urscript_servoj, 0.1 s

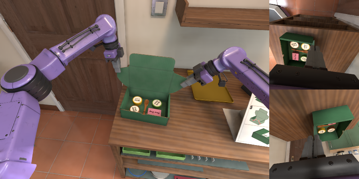R joints 87 35 100 64 -34 -91 -36, 635 -122 162, 2 64 -77, -100 1 -1, 6. L joints 100 30 90 58 -39 -117 -23, 637 210 193, 0 -14 -99, 100 -1 0, 2. Torso joints 684. Base. Head 12 46. Camera 129 17 601, 68 14 -72, 21 -98 0
servoj([1.5146, 0.6070, 1.7429, 1.1132, -0.5978, -1.5889, -0.6360]) # right
rq_move(238) # right
servoj([1.7418, 0.5303, 1.5773, 1.0072, -0.6849, -2.0410, -0.3975]) # left
rq_move(250) # left
set_torso([0.684])
set_base([0.000, 0.000, 0.0000])
set_head([0.2084, 0.8019])

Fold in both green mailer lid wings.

servoj([1.5130, 0.6855, 1.7268, 1.2567, -0.6752, -1.4589, -0.5418]) # right
rq_move(255) # right
servoj([1.7592, 0.5747, 1.5521, 1.0947, -0.7033, -1.9903, -0.2826]) # left
rq_move(255) # left
set_base([0.000, 0.000, -0.0003])
set_head([0.2063, 0.8016])
